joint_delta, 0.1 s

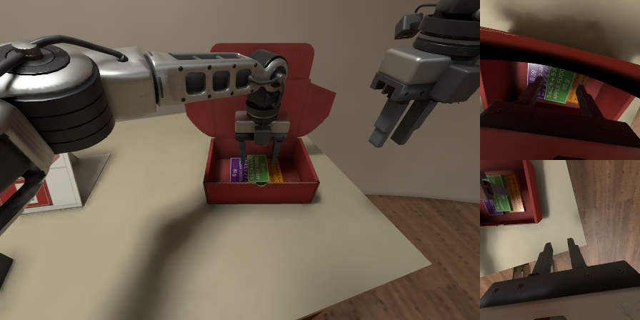R joints 121 70 -90 120 -66 109 -126, 327 -288 205, 1 0 -100, 0 -100 0, 30. L joints 100 -13 -103 55 -73 83 -124, 468 -120 61, 1 0 -100, -17 -98 0, 66. Torso joints 278. Base. Head -10 42. Camera 123 -14 378, 73 -13 -67, -17 -99 0

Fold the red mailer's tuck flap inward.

R501499501499501501500500 L544507510502535527495500 T499 B500500500
